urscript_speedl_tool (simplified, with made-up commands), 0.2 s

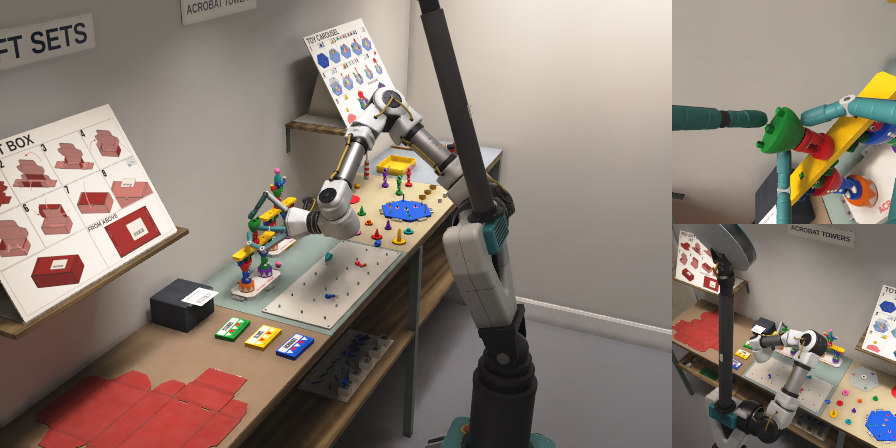R -245 834 1875, -90 22 37, 20 98 -9, 37, tips 0 -25 167, 21 12 167, -22 13 167. Camera 1002, 0 40 91, 100 0 0

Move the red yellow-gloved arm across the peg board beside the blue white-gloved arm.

speedl(in_tool([0.007, 0.000, -0.060, 0.00, 0.00, 0.00]), a=5)
rq_move(202)
set_thumb([0.000, 0.000, 0.000])
set_index([0.000, 0.000, 0.000])
set_middle([0.000, 0.000, 0.000])
